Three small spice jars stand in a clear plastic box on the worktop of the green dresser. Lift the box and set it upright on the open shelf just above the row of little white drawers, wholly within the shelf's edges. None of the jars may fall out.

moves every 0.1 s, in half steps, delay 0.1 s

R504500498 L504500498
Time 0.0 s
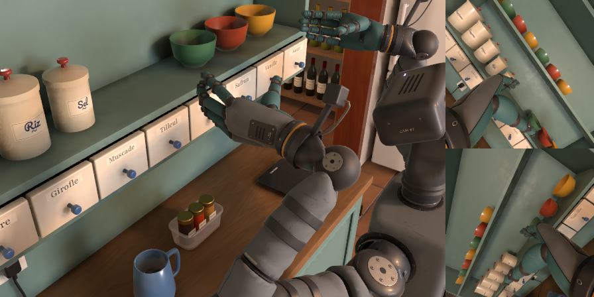C533 R552580497412483457456502590096t515488623i521606624m504606625r487607622l472604602e610646528 L507580428489487598599509512096t515512623i521394624m504394625r487393622l472396602e502638358

Lt500501499i500498499
Lt500508497i500491496m500495498r500498499
Lt499515492i500484491m500490494r500492495l499495497
Lt501520487i500479485m500482487r500485490l499489492
Lt501516487i500484488m500482486r500483488l498483485
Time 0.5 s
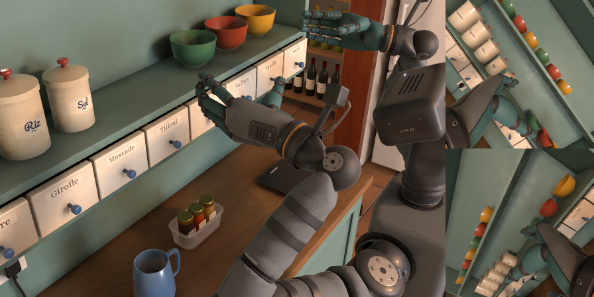C533 R553580497412483457456502590096t515488623i521606624m504606625r487607622l472604602e611646528 L507580428489487598599509512096t515520620i521388622m504389623r487390620l472394601e502638358

Lt499509491i500490490l499487488
Lt499505495m500493495r500492494
Lt500501498i500498497m500497498r500494495l499496495
Lm500499499l499497496
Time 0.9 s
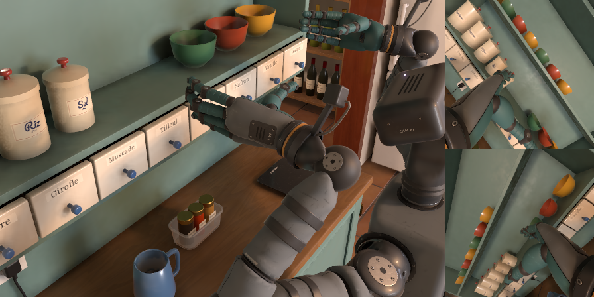C533 R553580497412483457456502590096t515488623i521606624m504606625r487607622l472604602e611646528 L507580428489487599599509512096t515536607i521370608m504370609r487372607l470378587e502638358

L501506506496500502500
L498518520493500505500m500501500r500501501l500498498
L490536537486500508500t500499501i500501501m500501501r500501501
L481552552481500510500t500500501i500500501l500500499
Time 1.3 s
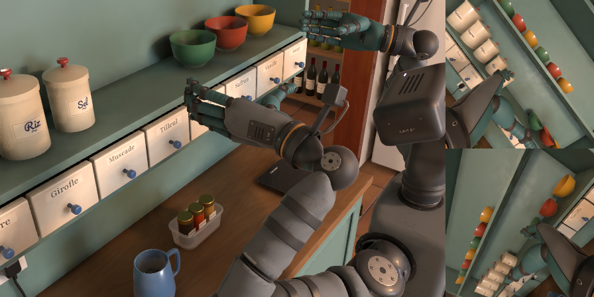C533 R553580497412483457456502590096t515488623i521606624m504606625r487607622l472604602e611646528 L507583431489490599599512512096t515536606i521370607m504370608r487370605l470376585e501640358

L474564557478500514500t500499501i500501501r500501501
L469572559474500515500t500495504i500503502m500501501r500502501l500501501
L469576559471500514500t500499501i500502501
L474578561471500514500t500497503i500503502m500501501r500502501l500501502
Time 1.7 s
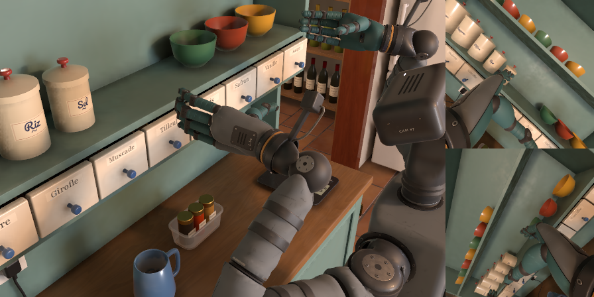C533 R553580498412483457456502590096t515488623i521606624m504606625r487607622l472604602e611646528 L500599444489508599597524508096t516533609i521373609m504371609r487371606l470377585e499646359

L489576566474500515500t500501499i500499500r500501501
L506572569474500515500t500496502i500502501m500502501r500501502l501501501e482506549
L522570571471500514500t499500500i500499500m500501500e480496565
L534568570471500514500t500496503i500502502m500501501r500501501l501501501e480494580
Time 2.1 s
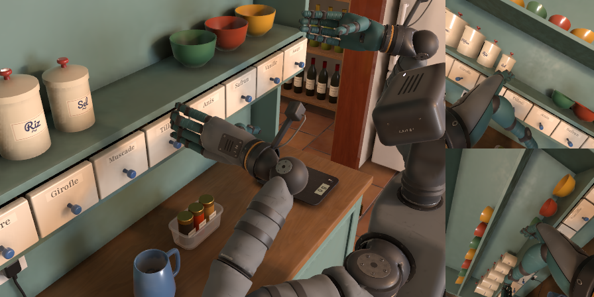C533 R553580497412483457456502590096t515488623i521606624m504606625r487607622l472604602e610646528 L498617460488528595593536502096t515531610i521374610m504373610r487372608l470378587e495648369

L542570567473500514500t500502499i500499500e484494585
L546572561473500514500t500497502i500503501m500502501r500502501l500501501
L547576554471502514500t500501500i500502501m500502502
L544582547471502513500t500499501i500502502m500501500l500501501
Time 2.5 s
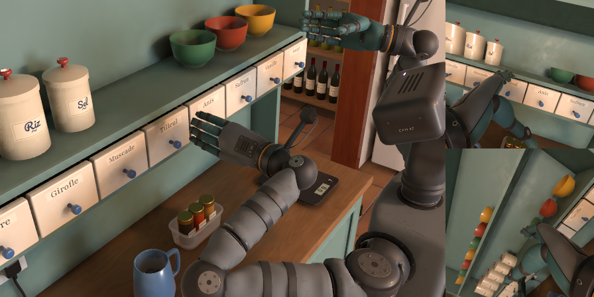C533 R553580498412483457456502590096t515488623i521606624m504606625r487607622l472604602e611646528 L507633474484546587589546492096t515530611i521375611m504374611r488374609l471379588e493647388

L538590538471500513500t500495503i500504502m500501500r500501501e502510566
R500498496 L531594532471502513500t500501500i500499500m500500501r500501501l501501501e507514556
L522596530471502513500t500497502i500501500m500501501r500501501e508520549
L510598528471502513500t500502500i500500501m500501502r500501501e508524540
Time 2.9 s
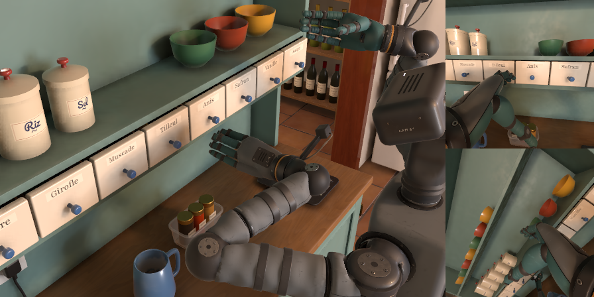C533 R553580498412483457456502590096t515488623i521606624m504606625r487607622l472604602e610645528 L514655483479563575583551480096t515529613i521377612m504375612r488375610l471380589e494650402

L496598530472502512500i500501500m500501500r500501501l500501501e505528526
L481596532472502512500t500495503i500503502m500502501r500502501l500501502e504526520
L467588534470502511500t500500499i500499500m500501500r500501501
L452582536470502511500t500495502i500502501m500501501r500501501l501501502
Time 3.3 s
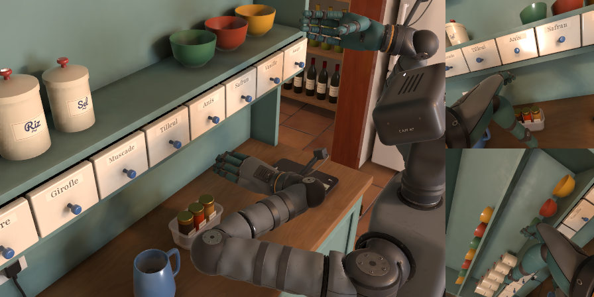C533 R553580498412483457456502590096t515488623i521606624m504606625r487607622l472604602e610646528 L513674489474574562579554469096t515528614i521378613m504376613r488377611l471381590e495655407

L442576538471502513500t500501499i500501501m500501502r500501501
L432568540471502513500t500499501i500502501m500500501e507506517
L430556541472502510500t500492504i500505503m500503501r500501501e506496519
L433546537475502508500t500499500i500499500m500501500l500499499
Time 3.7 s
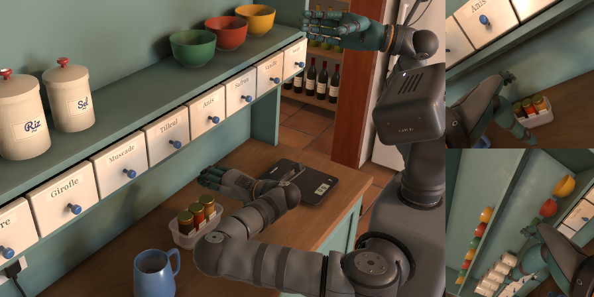C533 R553579498412482457456502590096t515488623i521606624m504606625r487607622l472604602e611645528 L498694499467585541573551454096t515525615i521380614m504377615r488378612l472383593e496658411

L445530528481500506500t500494502i500502501m500503501
L460516519487500506500t500506497i500498499m500500501
L480508509493502503500
L494502501498500501500
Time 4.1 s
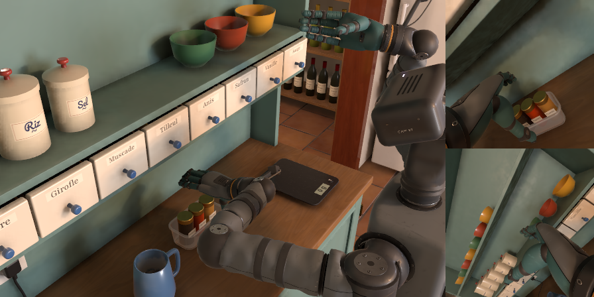C533 R553580498412483457456502590096t515488623i521606624m504606625r487607622l472604602e610645528 L487701505463588529570547446096t515521617i521381615m504380616r488379613l472383593e498658414

hold
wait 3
L500498496
hold
hold
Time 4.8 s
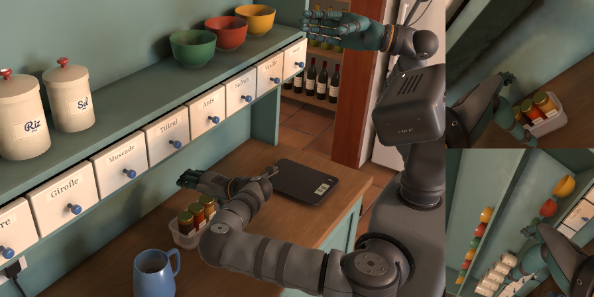C533 R553580498412483457456502590096t515488623i521606624m504606625r487607622l472604602e610645528 L486701505463588529570547446096t515527614i521380615m504379616r488379613l472383593e498658415

L500500496t500499500r500501501l500501500
L496512502497500497500t500498501r500502501
L492528508489498496500t500493503i500503501m500502500r500504502l500502502
L487544516485496496500t500497502i500504503m500504503e519512533
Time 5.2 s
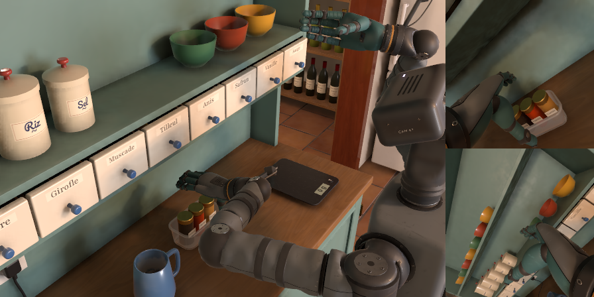C533 R553580498412483457456502590096t515488623i521606624m504606625r487607622l472604602e610645528 L486703506464590526571545445096t515525615i521380615m504379616r488380614l473386595e498659415

L486556519484496494500t500495503i500502501m500502501r500503502l499500500e521512539
L488552514487496495500t500502500i500499500m500500501r500501501e520518531
L491542508491498495500t500499501i500503502m500504503r500502502l500502501e516522522
L494536502496500495500i500502502m500504503l500501501
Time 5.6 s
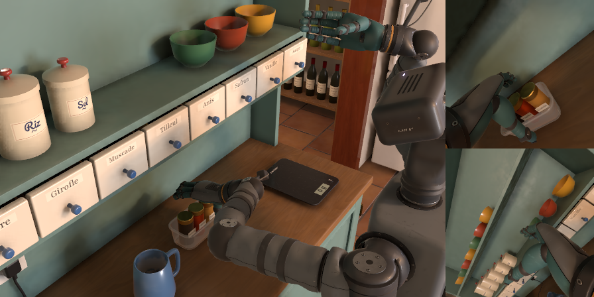C533 R553580498412483457456502590096t515488623i521606624m504606625r487607622l472604602e610645528 L483716510468594515574534442096t515522618i521383617m504382618r488383616l472387596e503663423

L497536499497500497500t500498501i500504503m500504503r500502502l500501501
L497532499497500499500t500496501i500501500m500501500l500501501
L497526499499500498500t500488504i500505502m500503501
L499514498t499500500i501500500m500501500
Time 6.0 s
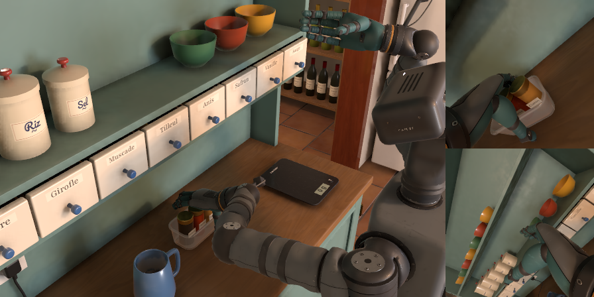C533 R553580498412483457456502590096t515488623i521606624m504606625r487607622l472604602e610645528 L482724510470595512575531442096t515516620i521387619m504386621r488385618l472389597e504667424

Lt500497501i500503502m500502501
L503498497500500500500t500491502i500506502m500504501
Lt500501501i500502502m500502502r500503501l500503502
Lt500499503i500505504m500506504r500509504l500508505
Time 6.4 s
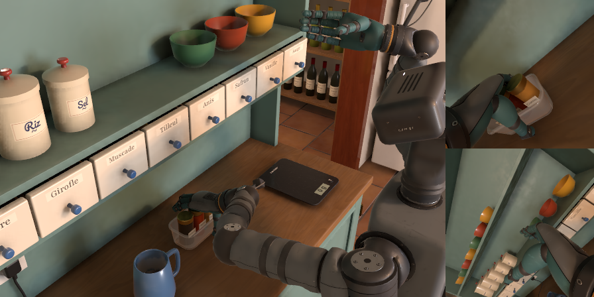C533 R553580498412483457456502590096t515488623i521606624m504606625r487607622l472604602e611645528 L482724510470595512575531442096t515510622i521391622m504390622r488386618l472390598e504667425

Lt500496502i500507504m500510503r499514503l500510506
Lt500491502i500512503m500512502r499512502l500509506
Lt500492501i500499499m500511500r500510500
Lt500507498i500497499m500512500r500511500l500503502
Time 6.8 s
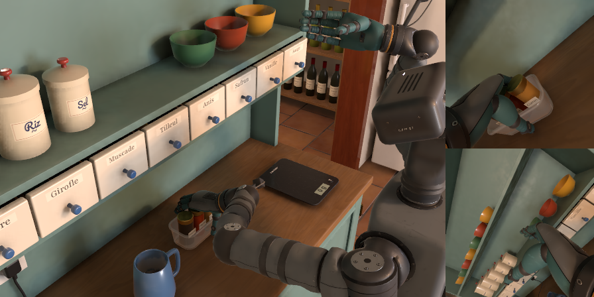C533 R553580498412483457456502590096t515488623i521606624m504606625r487607622l472604602e611645528 L482724510470595512575531442092t515507624i521397625m504401625r487400621l472400604e504667425

L500500496m500512500r500501500l500503502
Lt500501500i500501500m500499500l500499499
Lt500480503i500508502m500498500r500497500l501500500
Lt501465503i500514503m500501500r500502501l500498499
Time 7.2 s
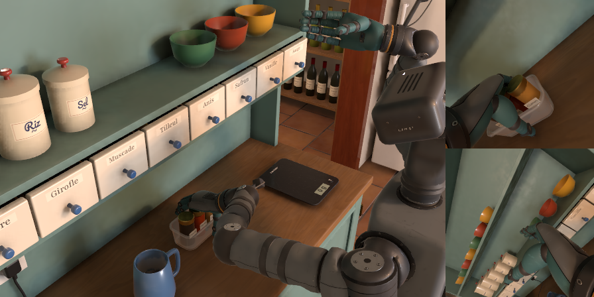C533 R553580498412483457456502590096t515488623i521606624m504606625r487607622l472604602e611645528 L482724510470595512575531442090t515507624i521396624m504406625r487402621l472401605e504667425

Lt501470502i499514503m500509500r500505501l500495497
Lt501467501i499523503m500521498r501507501l500503501
Lt500467500l500504502
Lt500466500i500521503m500518498l499504502
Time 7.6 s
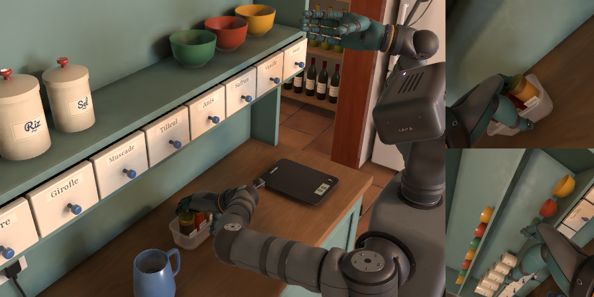C533 R553580498412483457456502590096t515488623i521606624m504606625r487607622l472604602e610645528 L482724510470595512575531442082t516503625i520401625m504409626r487404622l473405607e504667425

Lt500465500i500519503l499502501
hold
R500490496e498496501 L500490496e502490506
R500474496e498480501 L500474496e502474506
R502458495e498464501 L501454497e502460504
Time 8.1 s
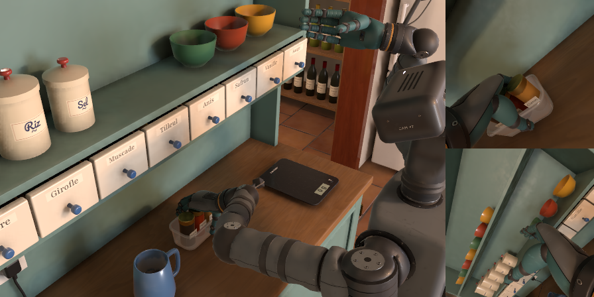C533 R552578498412483457456502590096t515488623i521606624m504606625r487607622l472604602e610645528 L482723510471595512575531442083t516503625i520401625m503409626r487404622l472406608e504666424

R504448494e497456499 L503444497e502454504
R502450495e496456500 L503444497e502456504
R500454496e497460499 L501448497e502458504
R500462496e498468501 L501458497e502464504
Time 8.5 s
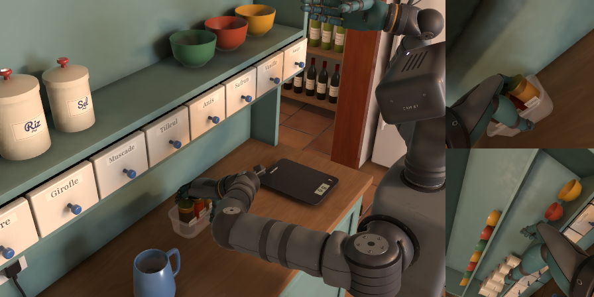C533 R553566498412483457456502590096t515488623i521606624m504606625r487607622l472604602e610632527 L482710510470595512575531442083t516503625i520401625m503409626r487404622l472406608e504654424

R500468496e498474501 L500466496e503468503
R500468496e501474502 L500468496e504466505
R502476495e503480503 L500474496t499464500i501519502m501516498r500505500l501499500e505470507
hold
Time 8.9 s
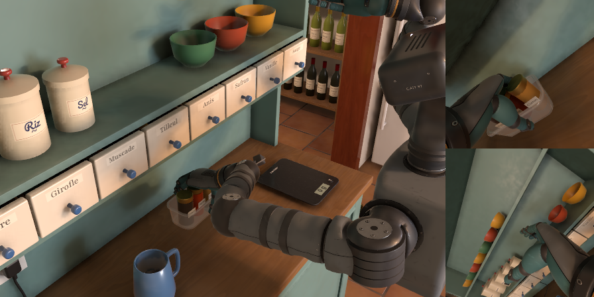C533 R553560498412483457456502590096t515488623i521606624m504606625r487607622l472604602e610625528 L482704510470595512575531442083t516503625i521401625m504409626r487404622l472406608e504647424

hold
hold
hold
hold
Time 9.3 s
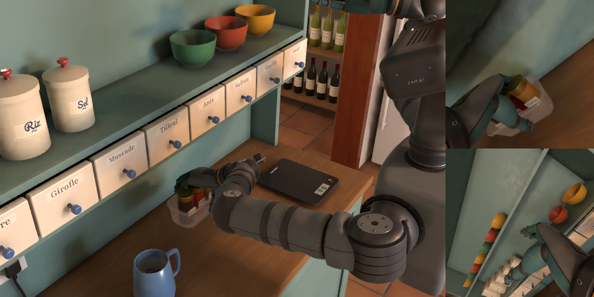C533 R553560498412483457456502590096t515488623i521606624m504606625r487607622l472604602e611625528 L482704510470595512575531442082t516503625i521402625m504409626r487404622l473407608e504646425

L509482485
L519466472
L530448459
L541436448t498464500r501506501l498499500
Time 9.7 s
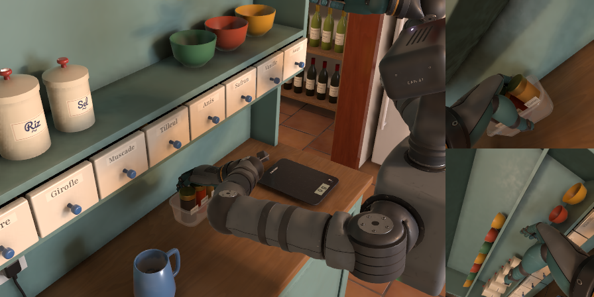C533 R553560498412483457456502590096t515488623i521606624m504606625r487607622l472604602e611625528 L486698505470595513575531442082t516503625i521402625m504409626r487404622l473407608e501643420

L546428439e479460466
R500498496 L547424436e481456467
L547422436i500517502r500505500l500498499e485452465
L545418437497502499500
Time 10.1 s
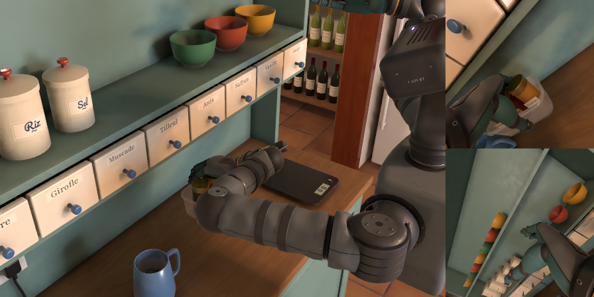C533 R553560498412483457456502590096t515488623i521606624m504606625r487607622l472604602e611625528 L495684494470594513575532442082t515503625i521402625m504409626r488404622l471406607e497636414

L540414441
L535410444
L528404449e500448474
L521400456e501444471
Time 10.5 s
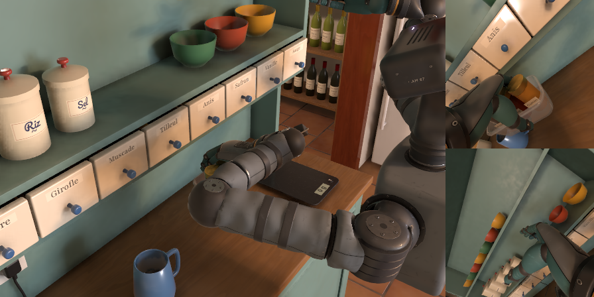C533 R553560498412483457456502590096t515488623i521606624m504606625r487607622l472604602e611625528 L503662480470595513574532441082t515503625i521402625m504409626r487404622l472406607e495623405

L507396466e506444473
L495392474
L482392484500502500500t500464500r500506501
L473394494
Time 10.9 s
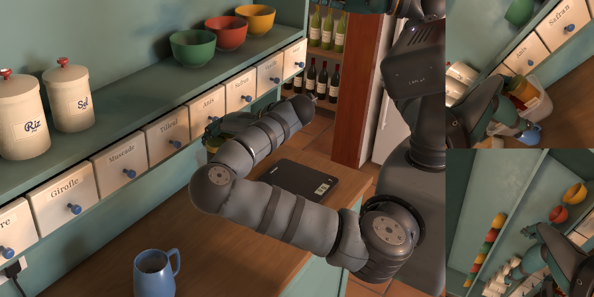C533 R553559498412483457456502590096t515488623i521606624m504606625r487607622l472604602e611625528 L503642475470595513574531441082t515503625i521402625m504409626r487404622l472406607e497614401

L463396500501500502500
L457400505e515464494
L448406511502500504500e516468502
L444410515e515474511
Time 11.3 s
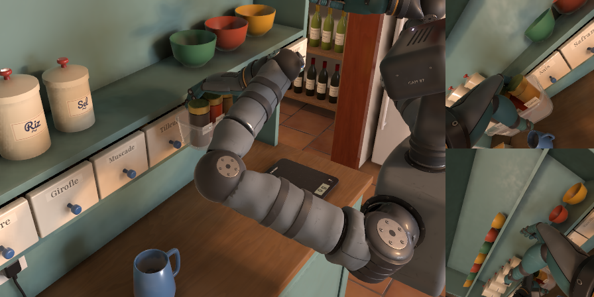C533 R553560498412483457456502590096t515488623i521606624m504606625r487607622l472604602e611625528 L494619477470594513574532440082t515503625i521402625m504409626r487404622l472406607e499606398

L435420521503502503500e515478520
L425430528e514484529
L416452534502500504500e515492539
L410474539e516500548
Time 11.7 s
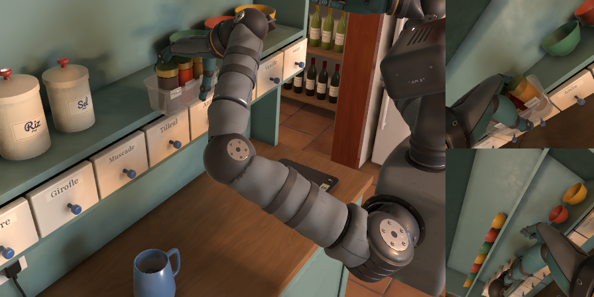C533 R553559498412483457456502590096t515488623i521606624m504606625r487607622l472604602e611625528 L476602484469594514573533440082t515503625i521402625m504409626r487404622l472406607e504600404

L409498541502498504500e516508552
L415514541e517514556
L432522534t501464500r501505500l500498499e518516551
L449526524e515518541
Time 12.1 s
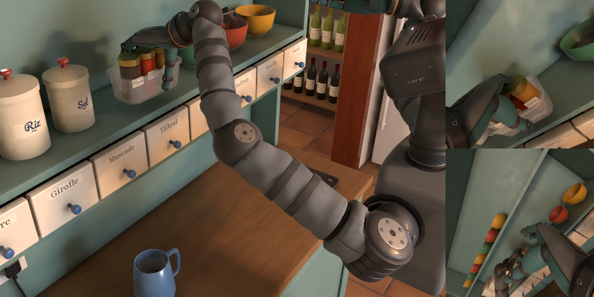C533 R552560498412483457456502590096t515488623i521606624m504606625r487607622l472604602e611625528 L459604492468594514573534440082t515503625i521402625m504409626r487404622l472406607e507601413

L467526514500500500500e515516535
L482524508499500498500
L491520504499500498500
L496516500497500499500
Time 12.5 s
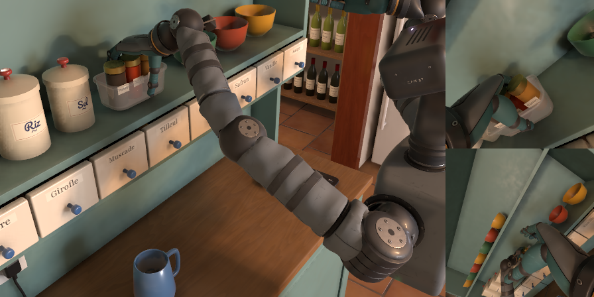C533 R553559498412483457456502590096t515488623i521606624m504606625r487607622l472604602e611625528 L451610496470594514573532440082t515503625i521402625m504409626r488404622l473406607e509604421

hold
L504502494500500500500
Lr500506501l500503501
L504500494
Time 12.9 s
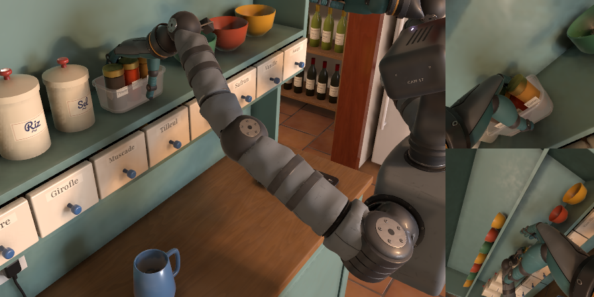C533 R553559498412483457456502590096t515488623i521606624m504606625r487607622l472604602e611625528 L451611496470595513573531440082t515503625i521402625m504409626r487404622l473407608e509604421

hold
L505502496t500473501i500513502m500512499r500504500l499500500
Lt500491501i500504501m500504500r500501500l500499500
Lt500501500i500499500m500499500r500499500
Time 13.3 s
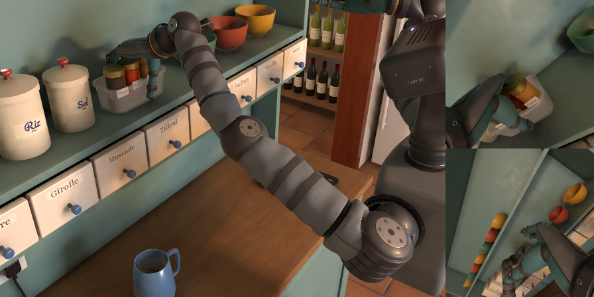C533 R553559498412483457456502590096t515488623i521606624m504606625r487607622l472604602e611625528 L451611496470595513573531440084t516504624i521401625m504409626r487404622l473409609e510604422

Lt500501500i500499500m500499500r500499500l500498499
Lt500501501i500499501m500499500r500498500l500498499
Lt500501501m500498500r500497500l500497499
Lt500503500i500499500m500493500r500494500l500494497
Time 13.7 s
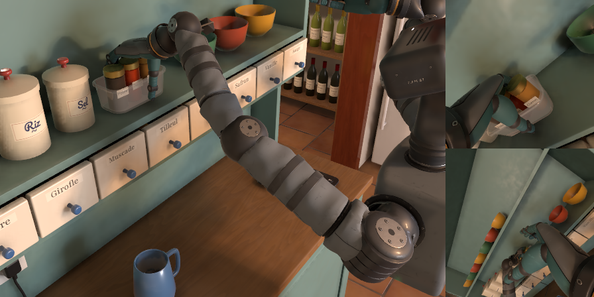C533 R553559498412483457456502590096t515488623i521606624m504606625r487607622l472604602e611625528 L451611496470595513573531440096t515511623i521394624m504405626r487401622l473406607e510604422

Lt500506497i500495497m500483497r501490498l499487493
L500502496t500510495i500490495m500481495r500488497l500490495
Lt500511494i500490494m500490497r500492497
Lt500503499i501490494m500498499l500496498
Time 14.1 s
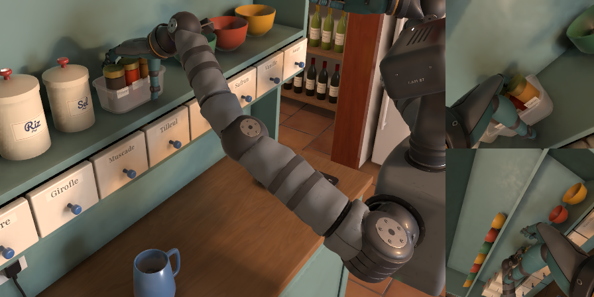C533 R552560498412483457456502590096t515488623i521606624m504606625r487607622l472604602e611625528 L451611497470595513573531440096t515521619i521389622m504387622r487389619l473395602e510604422

Lt500497501i501496497l499496497
L503496492t500498500i500499498m500499498r500497498l499496497
L505486491505500502500t500500499
L509470490511500504500t500501500i500499499m500499500r500499499l499495497
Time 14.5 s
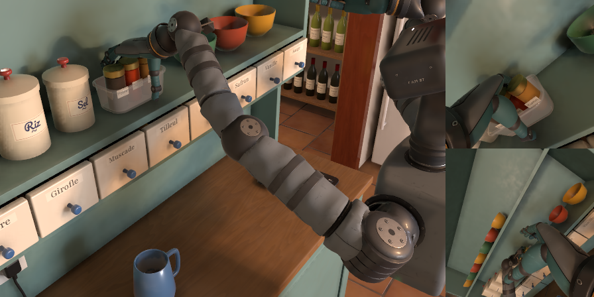C533 R553559498412483457456502590096t515488623i521606624m504606625r487607622l472604602e611625528 L451610496470594513573532440096t515519619i521389622m504387621r487387618l473394601e510604422

L513454484516500506500t500504498i500492495m500494497r500495497l499490492
L518444477518502507500t500503499i500495497m500498499r500498499l499494496
L532450462517502508500t500506496i500495495m500494495r500494496l500494495
L547464447514500507500t500503499i500497497m500500499r501500500l500499499e473496431
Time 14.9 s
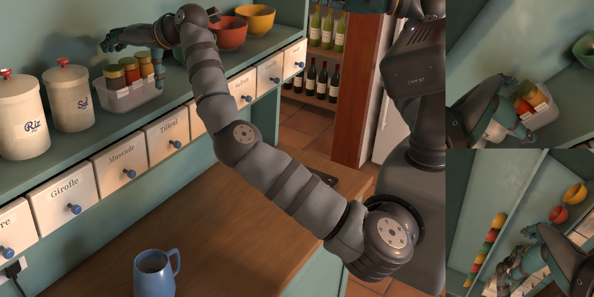C533 R553560498412483457456502590096t515488623i521606624m504606625r487607622l472604602e611625528 L454600494465590525571543444096t515522618i521387621m504383619r487383615l472387596e507603415

L559478435509500505500t498504497i500494494m500495496r500495496l499495495e476498423
L567488428503500503500t500501499i500495497m500499500r500499499l499498498e482500427
L568492425503500501500t498504497i500494496m500496497r500496497l499496496
L568492425503500501500t501503497
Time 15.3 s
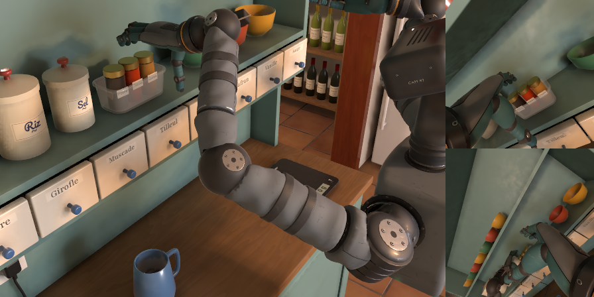C533 R553559498412483457456502590096t515488623i521606624m504606625r487607622l472604602e611625528 L469595478461587531569550447096t514527615i521380615m504379616r487379612l471382592e500603394

L563492434t501503497i500497497m500497497r500497498l500497497
L553494445500502500500t501501499m500498499
L539496459500502500500r500499499
L525498472498500501500
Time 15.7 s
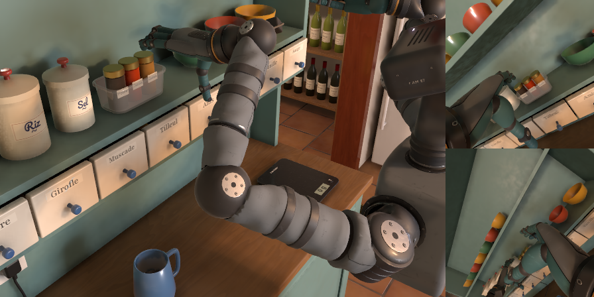C533 R553559498412483457456502590096t515488623i521606624m504606625r487607622l472604602e611625528 L480593466459585532568552448096t515530612i521377612m504376614r487376610l471380589e500603384

L513498486
hold
hold
L503500497
hold
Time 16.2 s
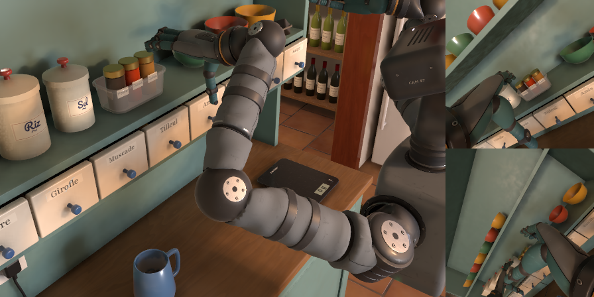C533 R552560498412483457456502590096t515488623i521606624m504606625r487607622l472604602e611625528 L482593464459586531568551447096t515530613i521377612m504376614r487376610l471380589e500603383

hold
hold
hold
hold
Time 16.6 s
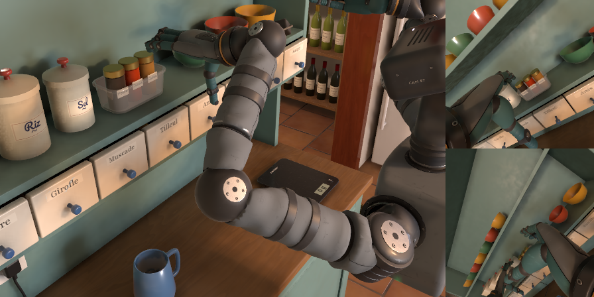C533 R553559498412483457456502590096t515488623i521606624m504606625r487607622l472604602e611625528 L482593464459586531568551447096t515530613i521377612m504376614r487376610l471380589e500603383

hold
hold
hold
hold
